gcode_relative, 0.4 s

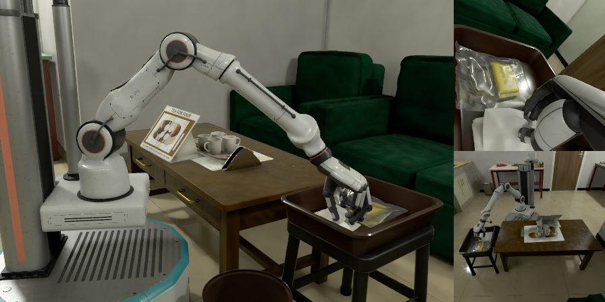R 774 -170 -23, 1 0 -100, 94 -34 0, 25, tips 21 44 176, 34 90 178, 9 90 177, -14 56 91, -30 56 81. Base. Camera 272 -1232 490, 13 95 -27, 99 -13 1

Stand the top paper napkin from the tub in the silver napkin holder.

G91 G1 X4.8 Y-1.4 Z-0.5 A0.0 B0.0 C0.0 S29.9
M100 (little) -0.1 -0.2 2.8
